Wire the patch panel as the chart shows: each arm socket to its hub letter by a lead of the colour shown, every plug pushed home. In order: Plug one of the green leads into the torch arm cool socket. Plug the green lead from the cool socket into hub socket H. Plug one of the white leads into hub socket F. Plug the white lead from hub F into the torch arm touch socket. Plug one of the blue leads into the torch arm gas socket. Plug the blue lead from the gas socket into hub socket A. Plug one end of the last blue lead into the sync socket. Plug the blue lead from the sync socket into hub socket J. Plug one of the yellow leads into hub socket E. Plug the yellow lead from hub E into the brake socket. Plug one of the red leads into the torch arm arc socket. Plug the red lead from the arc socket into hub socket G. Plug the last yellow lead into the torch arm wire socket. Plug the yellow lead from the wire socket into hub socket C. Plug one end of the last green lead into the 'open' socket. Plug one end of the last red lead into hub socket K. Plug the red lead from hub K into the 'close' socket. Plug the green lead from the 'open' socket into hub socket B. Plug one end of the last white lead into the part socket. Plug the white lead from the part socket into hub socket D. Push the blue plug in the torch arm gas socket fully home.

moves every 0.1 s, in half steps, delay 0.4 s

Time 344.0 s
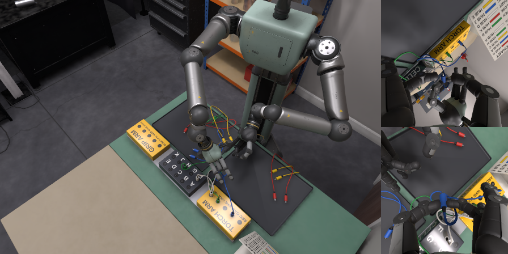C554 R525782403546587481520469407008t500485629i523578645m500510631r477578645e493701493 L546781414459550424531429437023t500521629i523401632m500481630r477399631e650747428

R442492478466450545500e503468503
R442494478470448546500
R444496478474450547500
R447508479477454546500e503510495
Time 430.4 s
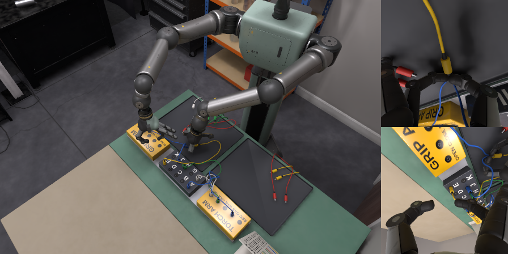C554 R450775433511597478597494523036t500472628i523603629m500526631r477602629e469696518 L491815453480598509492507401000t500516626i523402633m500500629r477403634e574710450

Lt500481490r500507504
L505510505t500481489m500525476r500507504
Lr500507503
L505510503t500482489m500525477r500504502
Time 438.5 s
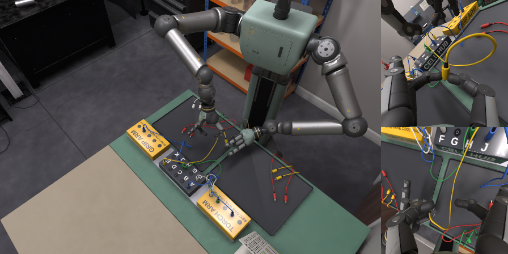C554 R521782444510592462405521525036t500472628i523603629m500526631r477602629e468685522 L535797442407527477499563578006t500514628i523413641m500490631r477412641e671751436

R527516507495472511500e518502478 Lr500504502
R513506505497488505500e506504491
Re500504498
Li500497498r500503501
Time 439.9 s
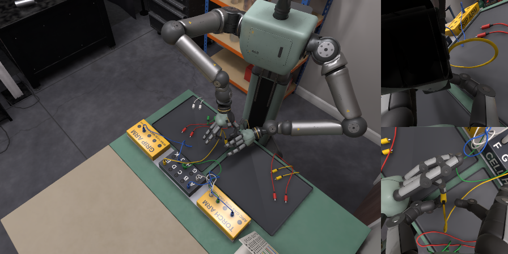C554 R535788446510591459403500477036t500472628i523603629m500526631r477602629e475685513 L535797442406527477499563577007t500514628i523414642m500490632r477422645e670752436

R500520498499498498500t500505501m500495500
R502530499m500495500 L500498502
R500528500499498498500t500504500m500495500
R500520500m500495500
R501512502498500500500t500503500m500495500
R501504502t500503500m500495500
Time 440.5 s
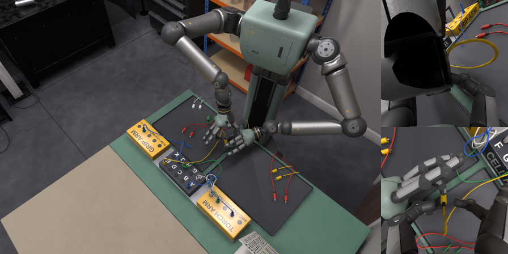C554 R535792445511590458403500476030t500475629i523603629m500522631r477602629e475689512 L535797442406527477499563577007t500514628i523414642m500490632r477422645e670752436

Rt500504499m500495500
Rt500504499m500495500
R500500502t500504499m500495500
Rt500504500m500495500
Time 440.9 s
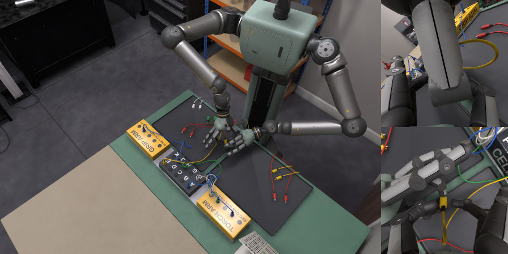C554 R535796445512590458403501475021t500478630i523603629m500517631r477602629e474691512 L534797442406527477499563577007t500514628i523414642m500490632r477422645e670752436

Rt500499500m500499500
Rt500506496i500498501m500489493r500497502
Rt500513492i500496504m500479485r500495504
Rt500518488i500494505m500474478r500494505
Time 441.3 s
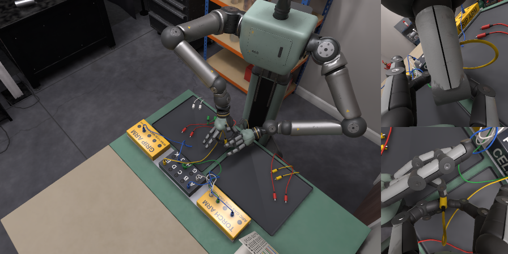C554 R535796445512590458403501475012t500482629i523603629m500511631r477602629e474691512 L535797442406527477499563577007t500514628i523414642m500490632r477422645e670752436

Ri500494505m500475479r500494505
Rt500518489i500494505m500473479r500494505
Ri500494505r500493505
R501498504i500493505r500493504
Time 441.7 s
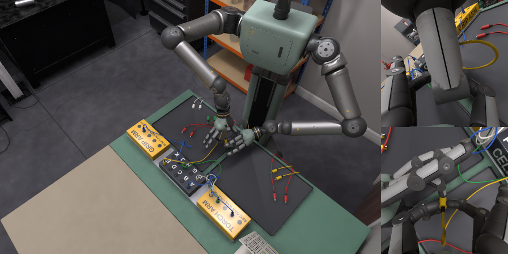C554 R535796445512590458403501475008t500484628i523600632m500510630r477599632e474691512 L535797443406526477499563577007t500514628i523414642m500490632r477422645e670752436

Ri500495503m500472478r500493504 Lt500496498i500499499m500508496
Ri500497502r500493504 Lt500499500i500499500m500501500
Ri500497502m500472477r500494504 Lt500501500m500499500
Ri500496502r500494503 Li500499499
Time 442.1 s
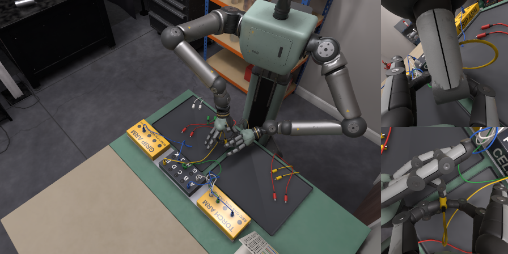C554 R535796445512590458403501475008t500484628i523593637m500510631r477591638e474691512 L535797442406527477499563577007t500514628i523414642m500490632r477422645e670752436

Ri500498501r500493503 Lt500501499m500500499
Ri500498501 Lm500499499r500498499
Ri500497501 Lt500505500m500495499r500497499
Lt500508501i500491494m500491499r500488494
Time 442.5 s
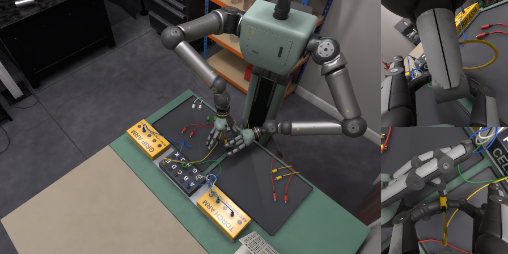C554 R535796445512590458403501475008t500485628i523588641m500510631r477583642e474691512 L535797443406527477499563577010t500516629i523414642m500488632r477422645e670752436

Ri500497502 Lt500509501i500488491m500493499r500486492
Ri500496502 Lt500504501i500489492m500497500r500487492
Lt500499500i500491493r500488491
Ri500499500 Lt500497500r500490493
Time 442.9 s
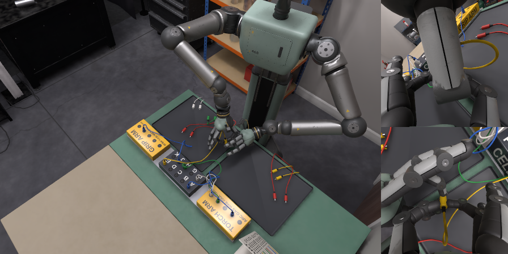C554 R535796445512590458403501475008t500485628i523583643m500510631r477578645e474691512 L535797442406527477499563577016t500519628i523414641m500485631r477420644e670752436

Ri500499500 Li500497497r500493494
Lr500496497
hold
Lr500499499
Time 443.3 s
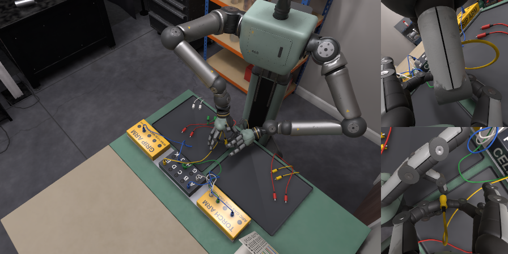C554 R535796445512590458403501475008t500485628i523579645m500510631r477578645e474691512 L534797442406527477499563577026t500524629i523401632m500480631r477405635e670752436

L505498503
L514498503i500497498
R501494506 L532496506
R499484514 L552494506i500496497e540476503
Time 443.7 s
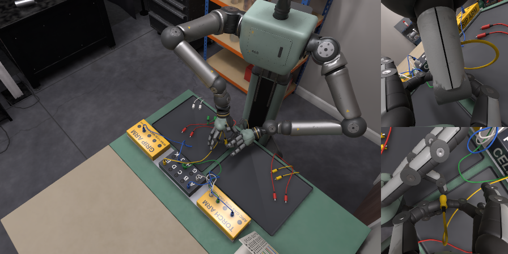C554 R535796445512590458403501475008t500485628i523578645m500510631r477578645e474691512 L534797442406527477499563577023t500521629i523401632m500481631r477397629e670752436

R490470518501506496500 L550494508r500497498
R473458516502518492500 L523496506500500500500
R453456517506532485500 L503500503r500497497
R429462520509546478500
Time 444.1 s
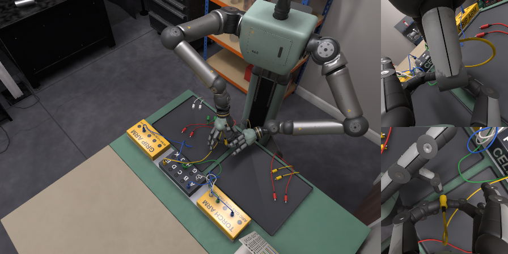C554 R535795446512590458403501475008t500485628i523578645m500510631r477578645e474690513 L539797443406527477499563577023t500521629i523399631m500481631r477401632e676749437

R416472523512558474500e460496571
R416484523512560474500e468498564
R416490523512562474500
R416494525512562474500
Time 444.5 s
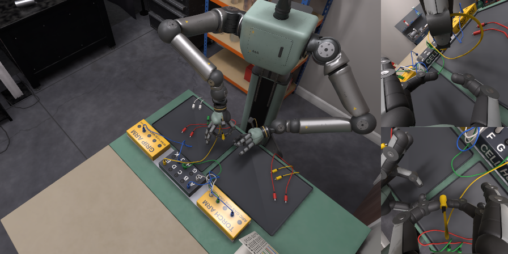C554 R528787449512590458401510493008t500485628i523578645m500510631r477578645e467687524 L545796443406527477499563577023t500521629i523399630m500481631r477398630e678748438

R414494525510562474500
R414494525510562474500
R414494525512562476500
R416494523514562477500e490506541
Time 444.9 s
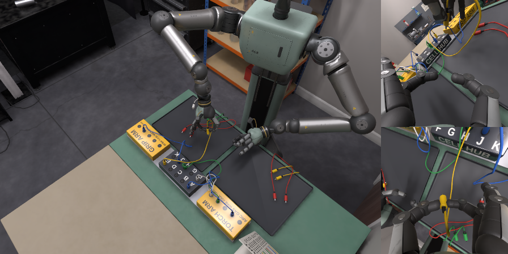C554 R509784454511592462412527540008t500485628i523578645m500510631r477578645e460688539 L544796443406527477499563577023t500521629i523399630m500481631r477398629e678748438

R416494523514562477500e494502535
R416494523511562478500
R416492523511564478500
R416492523511564480500
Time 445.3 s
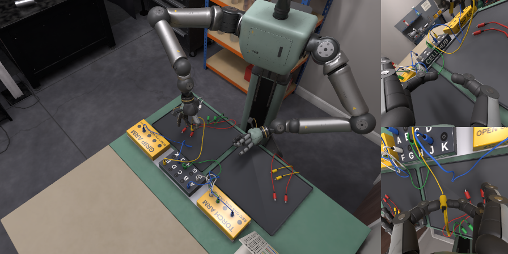C554 R490783459512593464448536577008t500485628i523578645m500510631r477578645e456691552 L544796443406527477499563577023t500521629i523399630m500481631r477398629e678748438

R416494523513562480500
R416494523513564480500
R416492523511564480500
R418492524511564480500e500500500
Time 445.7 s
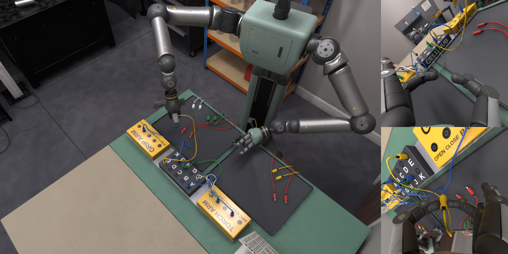C554 R471782464512594467497533594008t500485628i523578645m500510631r477578645e455693560 L544796443406527477499563577023t500521629i523399630m500481631r477398629e678748438

R419492522511564480500e500498490
R417492521512564482500e501498486
R419502522512562484500
R424514519512560486500
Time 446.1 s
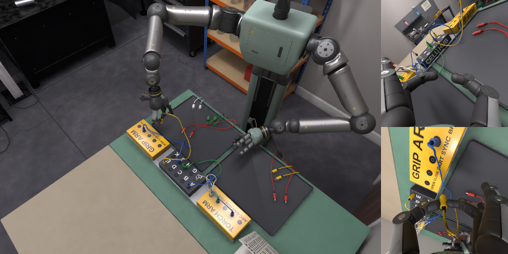C554 R452781469512595470546521586008t500485628i523578645m500510631r477578645e455694562 L544796443406527477499563577023t500521629i523399630m500481631r477398629e678748438

R441534515509546488500
R467558511506528493500
R482562506503516497500
R491546504500510500500
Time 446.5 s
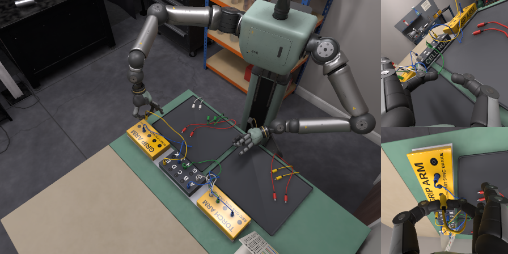C554 R433781474511596474583505555008t500485628i523578645m500510631r477578645e455695559 L544796443407527477499563577023t500521629i523399630m500481631r477398629e678748438

R495526503
R501508502500502500500
Ri500499500m500471476
hold
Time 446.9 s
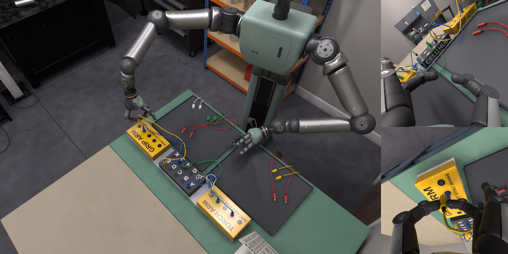C554 R426793476512596475593498537008t500485628i523578645m500510631r477578645e455701555 L544796443407527477499563577023t500521629i523399630m500481631r477398629e678748438

R502498500
hold
hold
L504498501
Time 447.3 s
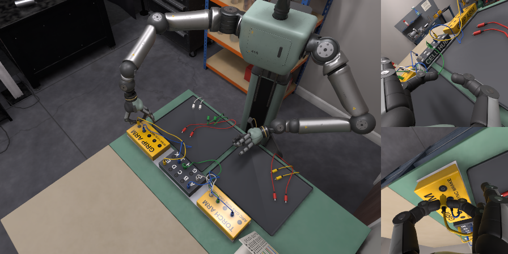C554 R425795476511596475593498536008t500485628i523577645m500510631r477578645e455702555 L544796443406527477499563577023t500521629i523399630m500481631r477398629e678748438

R504496501
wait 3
R502504507506500499500
R502510509513500499500
R503512505
R502510500
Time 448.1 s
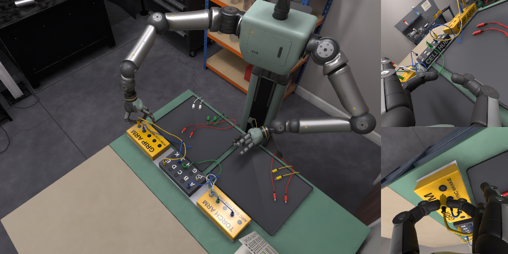C554 R425795476511596475593498536008t500485628i523577645m500510631r477578645e455702555 L544796443406527477499563577023t500521629i523399630m500481631r477398629e678748438

R502508500
R504506501
R504506501
R502506500
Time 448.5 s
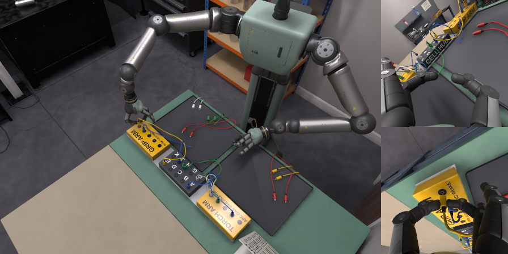C554 R425798477512597481593496536008t500485628i523577645m500510631r477578645e455702551 L544796443407527477499563577023t500521629i523399630m500481631r477398629e678748438

hold
R503504503
hold
hold
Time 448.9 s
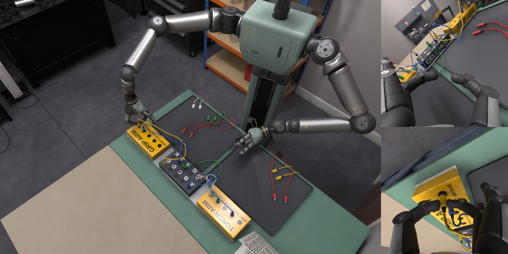C554 R425800476512597480593496535008t500485628i523577645m500510631r477578645e455703550 L544796443406527477499563577023t500521629i523399630m500481631r477398629e678748438

R501508502t500517490m500471475
R501516502
R503520503
R503524503
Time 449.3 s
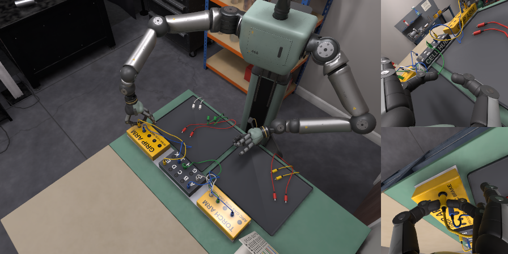C554 R425800476511597480593496535008t500485628i523577645m500510631r477578645e455703550 L544796443406527477499563577023t500521629i523399630m500481631r477398629e678748438

R501524502
hold
R503506503t500517489m500472479
R503496503
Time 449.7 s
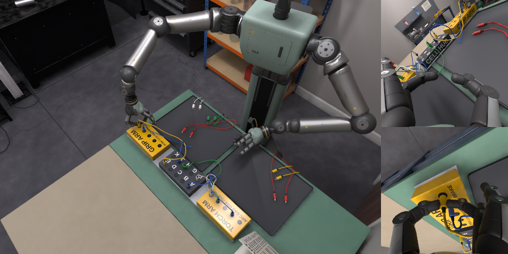C554 R425802476511597480593497535008t500484628i523577645m500510630r477578645e455704550 L545796443406527477499563577023t500521629i523399630m500481631r477398629e678748438

R503496503
R503496503
hold
hold
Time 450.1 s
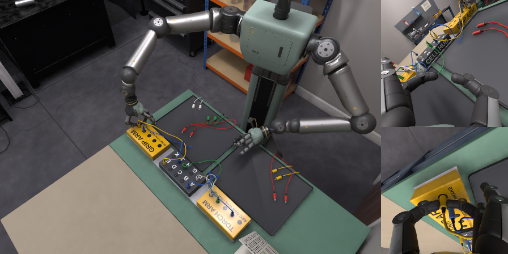C554 R425802476512597480593496535008t500484629i523577645m500510630r477578645e455704550 L544796443406527477499563577023t500521629i523399630m500481631r477398629e678748438

Rt500514491m500478484
Rt500505497m500491495
Rt500499500m500499500
Rm500501500
Rt500499500
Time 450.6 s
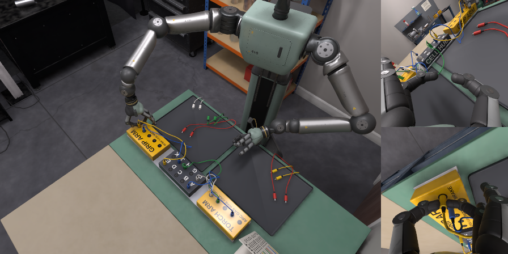C554 R425801477512597480593496536010t500483629i523577645m500510631r477578645e455704550 L544796443406527477499563577023t500521629i523399630m500481631r477398629e679748438

R502498500t500499500m500501500
Rt500497500i500502499m500503500r500502499
Rt500494499i500509495m500509499r500509496
Rt500491500i500513493m500512499r500516491
Rt500490501i500518490m500512499r500514492
Rt500494501r500512492
Rt500498500i500510493r500509493
Ri500506495r500508494
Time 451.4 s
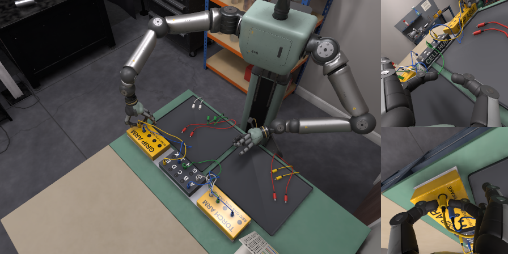C554 R425801477512597480593496535024t500477628i523585641m500519631r477586641e455704550 L544796443406527477499563577023t500521629i523399630m500481631r477398629e678748438

hold
hold
Rr500501499
Ri500501499
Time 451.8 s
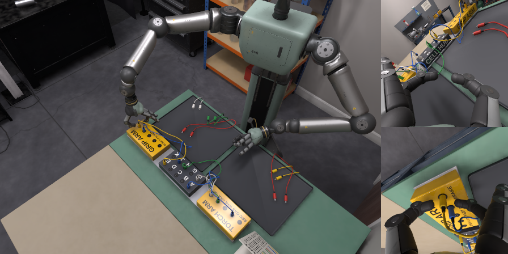C554 R425801477512597480593496535036t500472629i523600632m500526630r477599632e455704550 L544796443406527477499563577023t500521629i523399630m500481631r477398629e678748438

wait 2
R501492504
R500484508
R498464518
R494444525
R492420527e499462520
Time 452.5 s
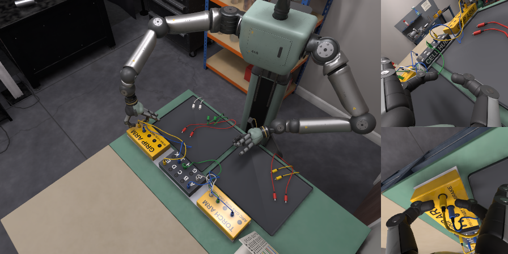C554 R425801477512597480593496536036t500472629i523601630m500526630r477602629e455704550 L544796443406527477499563577023t500521629i523399630m500481631r477398629e678748438

R498410524500498502500e501456521
R525426506497490512500
R555446486492482523500
R570452474491476529500
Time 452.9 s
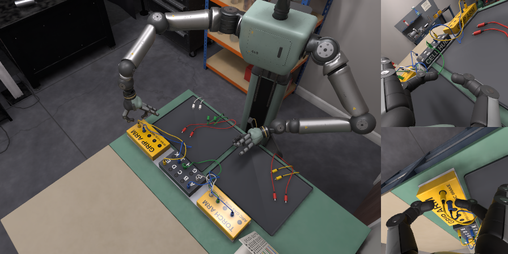C554 R423789481511597480593496535036t500472629i523601630m500526630r477603629e455698556 L544796443406527477499563577023t500521629i523399630m500481631r477398629e678748438

R572454474493476529500
R558462479494482523500
R538476487496488516500
R520488494
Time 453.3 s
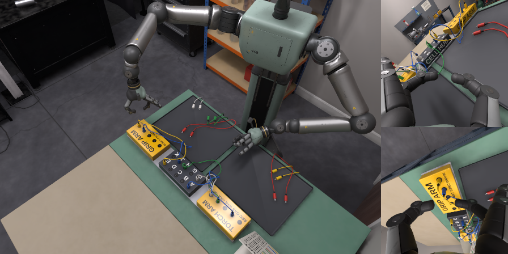C554 R432776479500597476588511546036t500472629i523601630m500526630r477603629e455693566 L544796443406527477499563577023t500521629i523399630m500481631r477398629e678748438

R506496499500498502500
hold
hold
B500501501
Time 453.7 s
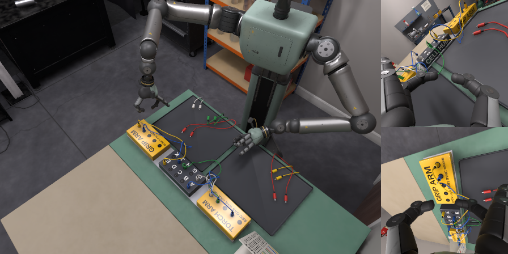C554 R441770476490596473581524554036t500472629i523601630m500526630r477603629e455691568 L544796443406527477499563577023t500521629i523399630m500481631r477398629e678748438

B503507507
B508520518
R508496494500500500500 B514534531
B518545541
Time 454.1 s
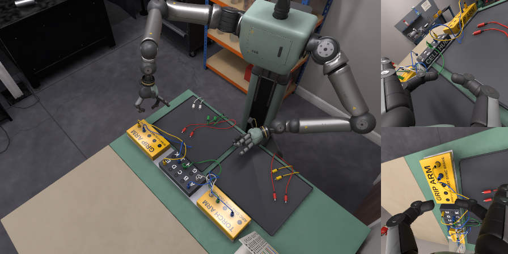C554 R441771476490596473580524554036t500472629i523601630m500526630r477603629e455691567 L544796443407527477499563577023t500521629i523399630m500481631r477398629e679748438

B520552547
B520553548
B520551547
R495498513 B517543541
